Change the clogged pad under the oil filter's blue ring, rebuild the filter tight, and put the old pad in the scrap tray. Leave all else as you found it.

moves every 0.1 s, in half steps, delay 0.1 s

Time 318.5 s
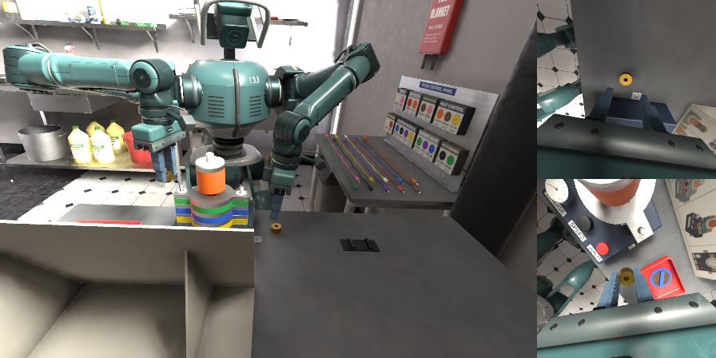C527 R447566380500600501458501409025e375513400 L509592387497600499493499400046e557503436

R557456438497560500500
R537490460497538500500 L500500500500500500500
R516508479499520499500
R504508493500508500500
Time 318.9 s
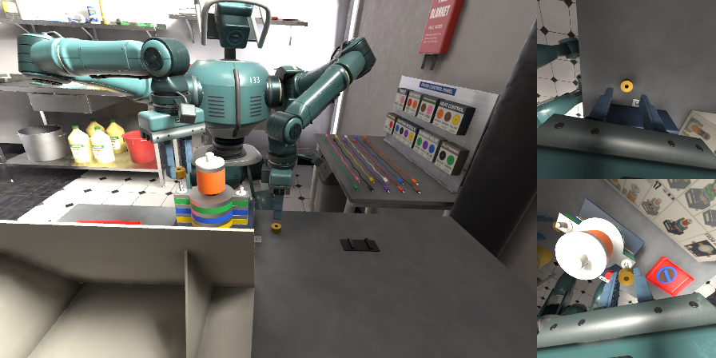C527 R456561371500600500432500427025e385510396 L510592387500600500494500400046e555502436

hold
hold
hold
hold
R500508500
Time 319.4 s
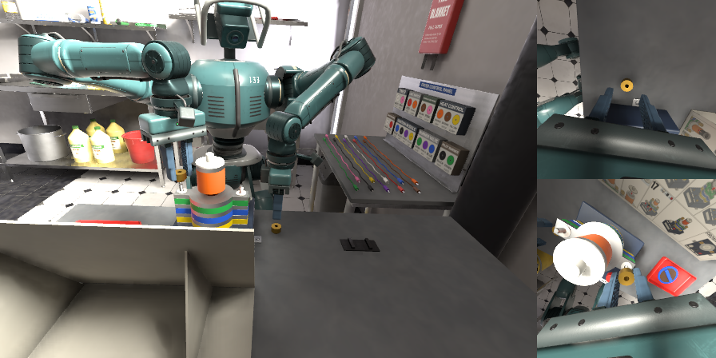C527 R456562370499600500431500427025e386510396 L509592387500600500493500400046e555502436

R501514499
R500520500
R500518500499500499500
R500518500
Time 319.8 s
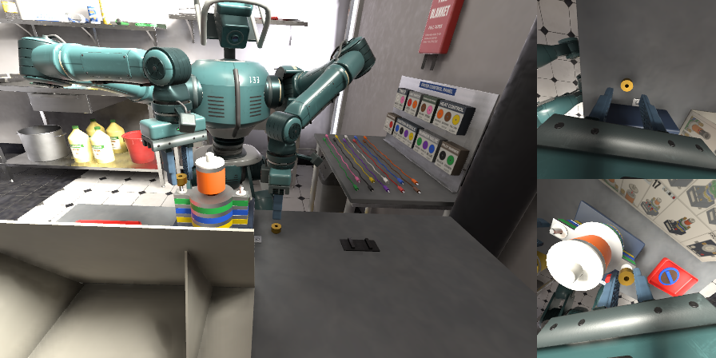C527 R456565370500600500431500427025e385512396 L509592387500600500493500400046e555502436

R500514500501508499500
R500510500501544499500e501494501
R503504500500584500500
R503504500500608500500
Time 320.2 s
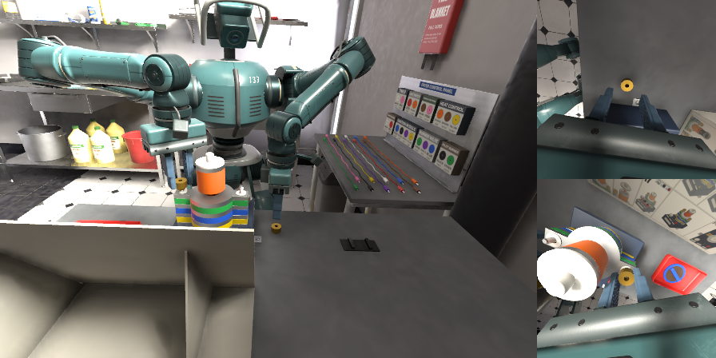C527 R456567370500600500413500451025e385511396 L509592387500600500493500400046e555502436

R501504501500606500500
R501504501500570500500
hold
hold
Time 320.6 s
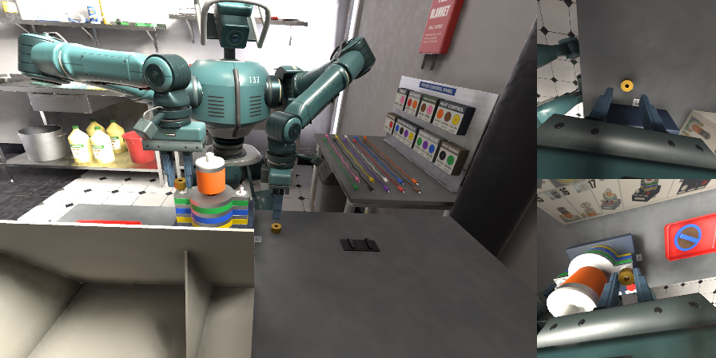C527 R456567370500600500400500498025e385510396 L509592387500600500493500400046e555502436

hold
R503504500500500500510
R503504500500500500509
hold
hold
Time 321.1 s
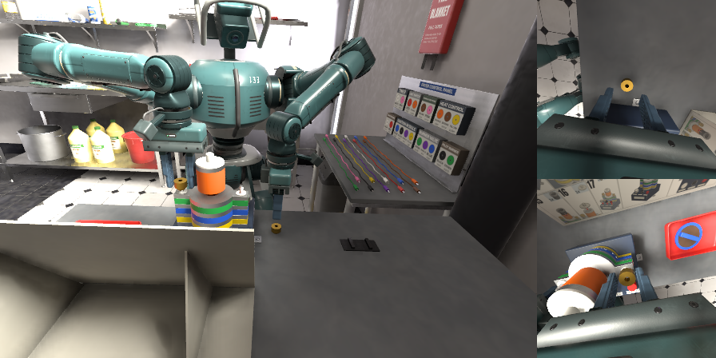C527 R457567370500600500400500498034e385510396 L509592387500600500493500400046e555502436

R496498493 L500508500
R488496478 L501526499
R477498472 L501542499
R471500478 L500552500
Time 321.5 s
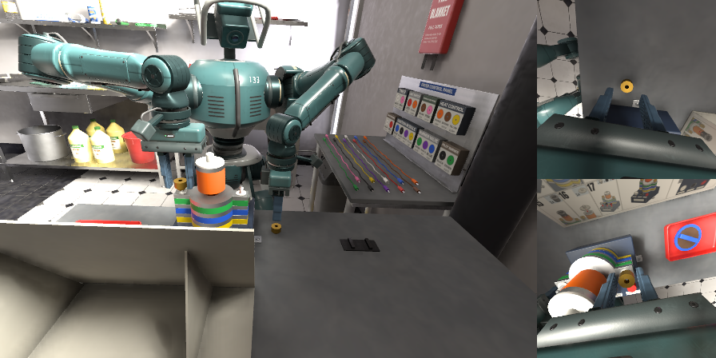C527 R455567367500600500400500498036e385510396 L510597387500600500493500400046e555505434

R465500489 L500550500
R457500504 L497542500
R465500522 L497526500
R483500535e476494515 L501512501
